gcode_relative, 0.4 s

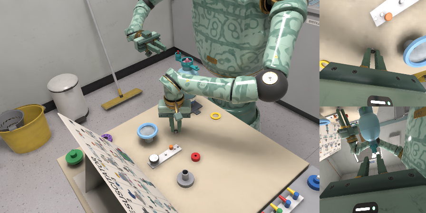R 336 -113 210, 0 100 -2, -100 0 1, 22. L 468 133 24, 1 -1 -100, 73 -68 1, 13. Base. Camera 881 707 712, -41 -66 -63, -80 59 -10

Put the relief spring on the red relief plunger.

T2 G91 G1 X0.2 Y-0.1 Z9.6 A0.0 B0.0 C0.0 S10.5
